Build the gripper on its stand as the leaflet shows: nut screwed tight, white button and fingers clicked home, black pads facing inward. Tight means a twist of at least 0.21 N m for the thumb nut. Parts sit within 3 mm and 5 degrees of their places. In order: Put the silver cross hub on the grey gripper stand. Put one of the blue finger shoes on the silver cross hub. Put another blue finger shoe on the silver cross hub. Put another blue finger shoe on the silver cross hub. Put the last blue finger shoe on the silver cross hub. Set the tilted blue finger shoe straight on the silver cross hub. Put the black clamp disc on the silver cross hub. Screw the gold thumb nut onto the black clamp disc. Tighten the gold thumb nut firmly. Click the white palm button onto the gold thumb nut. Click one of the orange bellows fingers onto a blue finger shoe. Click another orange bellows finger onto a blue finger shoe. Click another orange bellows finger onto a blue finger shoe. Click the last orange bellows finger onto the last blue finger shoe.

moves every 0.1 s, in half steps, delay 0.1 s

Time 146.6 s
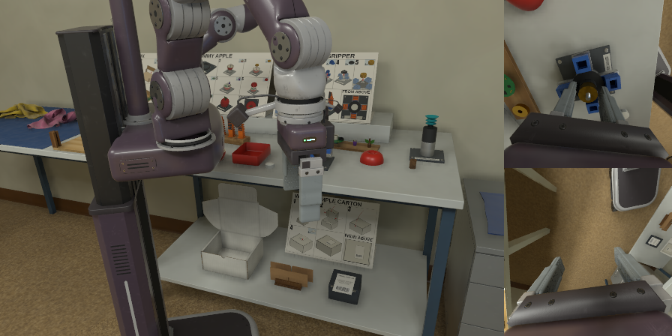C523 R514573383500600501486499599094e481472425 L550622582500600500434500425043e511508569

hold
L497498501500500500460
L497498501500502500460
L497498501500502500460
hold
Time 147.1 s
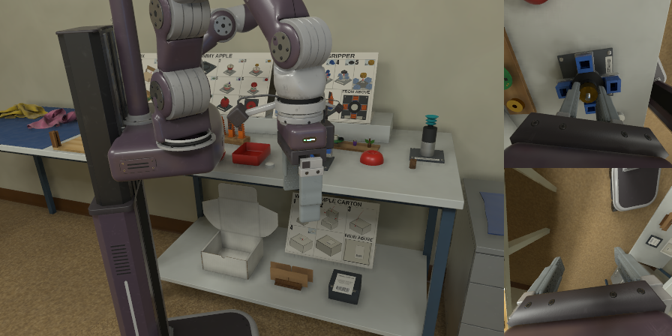C523 R514573383500600501486499599094e481472425 L550622582500600500435500424032e511508569

L497498501500506500500
L497498501500540500500
L497498501500576500500
L497498501500594500500
L497498501500596500500
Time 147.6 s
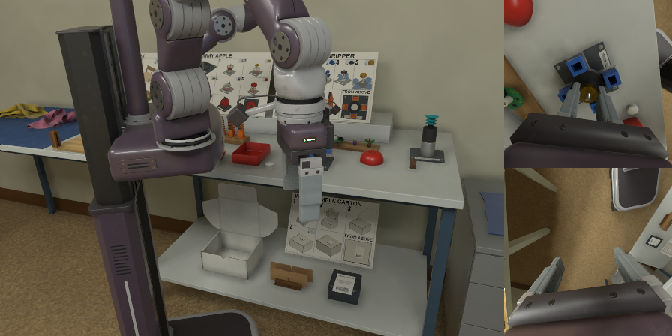C523 R514573383500600501486499599094e481472425 L550622582500600500405500470032e511508569

L497498501500598500500
L497498501500596500500
L497498501500596500500
L497498501500596500500
L497498501500598500500
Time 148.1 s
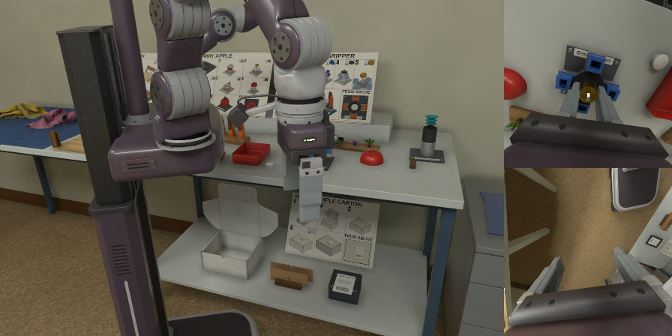C523 R514573383500600501486499599094e481472425 L550622582500600499412501548032e511508569

L497498501500598500500
L497498501500598500500
L497498501501596498500
L497498501501596498500
L497498501502592501500
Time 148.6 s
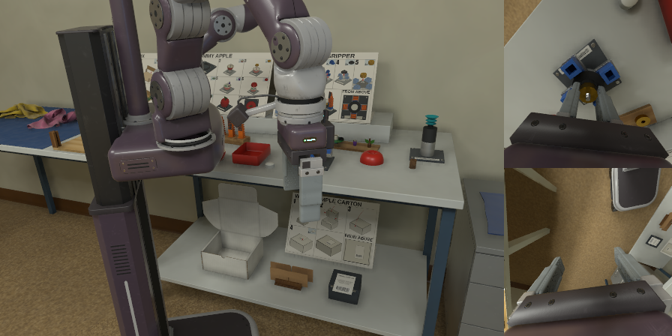C523 R514573383500600501486499599094e481472425 L550622581501600499490501600032e511508569

L497498501502568501500
L497498501500490500500
hold
hold
hold
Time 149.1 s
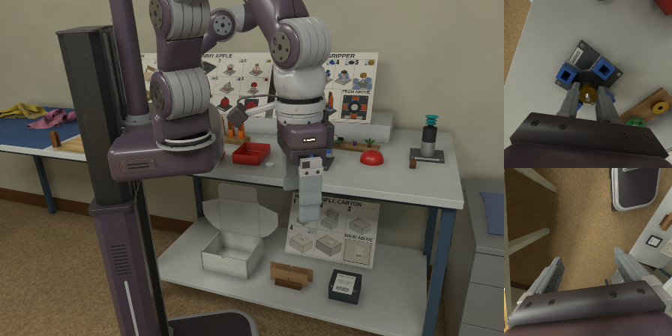C523 R514573383500600501486499599094e481472425 L549622581500600500494500600031e511509569

hold
L500498500498508499500
L500498500498516499500
L497498501500500500500
hold
hold
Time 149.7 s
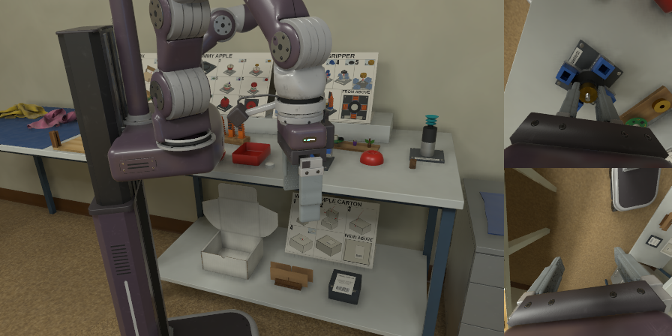C523 R514573383500600501486499599094e481472425 L549622582500600499495501600032e511509569

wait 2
L497498501500500500512
L497496501
L489484501500502500500
L477474499500508500505
L443474494500522500500
